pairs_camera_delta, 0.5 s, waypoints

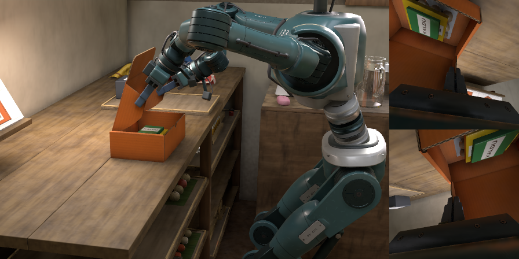R -106 -121 1745, -82 43 37, -28 25 -93, 2. L -152 -78 1539, -60 74 31, -10 32 -94, 2. Base. Camera 552, 1 -96 -30

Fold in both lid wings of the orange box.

R: position x=+20 y=+42 z=+10 rotation rx=+3.7 ry=-6.1 rz=+21.4 grip=-2 | L: position x=+29 y=+40 z=+7 rotation rx=+4.8 ry=-7.2 rz=+21.8 grip=+20 | base forward=+0 left=+0 turn_left=+0.0
